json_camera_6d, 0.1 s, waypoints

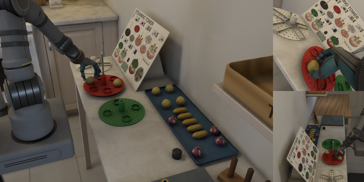R -213 -65 1220, -1 85 53, 85 -27 45, 38, tips 13 12 105, 18 64 106, 3 63 106. Base. Camera 639, 1 -85 -53
{"arm": {"position": [-0.213, -0.065, 1.220], "rotation": [-0.528, -0.450, 0.720, 0.850, -0.273, 0.451], "gripper": 0.038, "thumb": [0.013, 0.012, 0.105], "index": [0.018, 0.064, 0.106], "middle": [0.003, 0.063, 0.106]}, "base": [0.000, 0.000, 0.000]}

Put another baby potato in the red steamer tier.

{"arm": {"position": [-0.205, -0.129, 1.182], "rotation": [-0.526, -0.452, 0.720, 0.850, -0.274, 0.449], "gripper": 0.053, "thumb": [0.013, 0.006, 0.105], "index": [0.018, 0.072, 0.106], "middle": [0.003, 0.073, 0.106]}, "base": [0.001, 0.000, -0.001]}
